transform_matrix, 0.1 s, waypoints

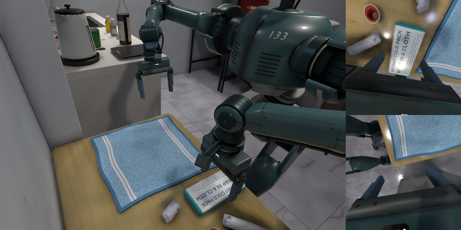R 343 -218 101, 1 25 -97, 100 -3 0, 110. L 381 185 48, -1 1 -100, 0 -100 -1, 94. Base. Camera 661 395 475, -44 -69 -57, -85 52 4
right matrix: 0.026 1.000 0.007 0.343 0.968 -0.027 0.248 -0.218 0.249 0.000 -0.969 0.101; gripper: 0.110
left matrix: 1.000 0.001 -0.008 0.381 0.001 -1.000 0.008 0.185 -0.008 -0.008 -1.000 0.048; gripper: 0.094
base: 0.000 0.000 0.000

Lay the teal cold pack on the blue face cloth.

right matrix: 0.022 1.000 0.009 0.343 0.965 -0.023 0.261 -0.217 0.261 0.003 -0.965 0.100
left matrix: 1.000 0.001 0.000 0.382 0.001 -1.000 0.000 0.185 0.000 0.000 -1.000 0.035
